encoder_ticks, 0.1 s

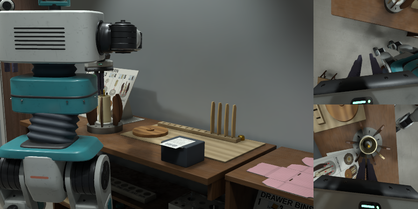R joints 86 -3 -89 44 87 -88 -167, 573 -2 159, 0 -1 -100, -57 82 0, 5. L joints 113 76 -88 133 111 -104 44, 297 299 309, 1 0 -100, -26 -97 0, 30. Torso joints 404. Base. Camera -1257 -539 482, 97 14 -19, 14 -99 0
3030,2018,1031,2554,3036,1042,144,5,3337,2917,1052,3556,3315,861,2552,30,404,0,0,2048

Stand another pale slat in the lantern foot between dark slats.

3014,2027,1025,2571,3029,1058,151,0,3340,2917,1054,3558,3319,859,2553,30,402,0,0,2048
